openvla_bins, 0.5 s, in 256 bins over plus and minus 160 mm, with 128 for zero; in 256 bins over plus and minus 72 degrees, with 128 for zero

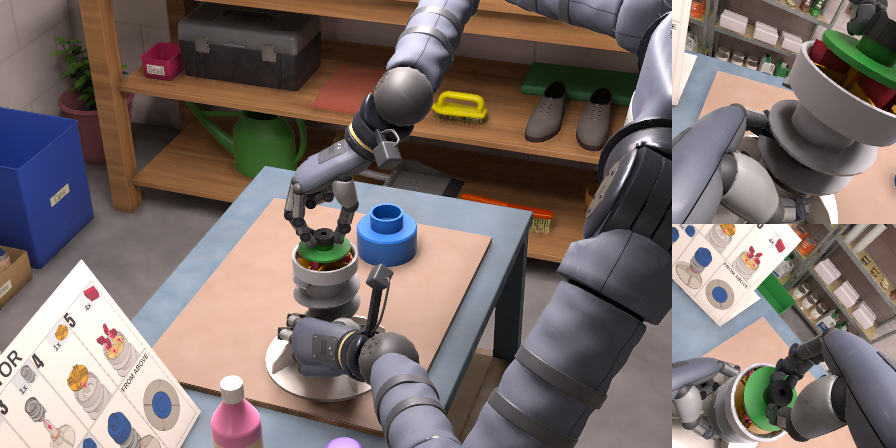R -16 14 1481, 3 84 54, -100 0 6, 19, tips 14 29 124, 24 63 125, 7 63 125, -10 43 56, -22 42 51. L -11 144 1558, 14 -2 99, 99 5 -14, 59, tips 16 -11 124, 24 -85 125, 7 -85 125, -10 -43 56, -22 -42 51. Base. Camera 1040, -4 -84 -54

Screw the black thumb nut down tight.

128 128 128 129 141 137 10 128 128 128 128 128 128 128 128 128 128 128 128 128 128 128 128 128 128 128 128 128 117 129 128 128 127 129 128 129 128 129 128 128 128 128 128 128 128 128 128
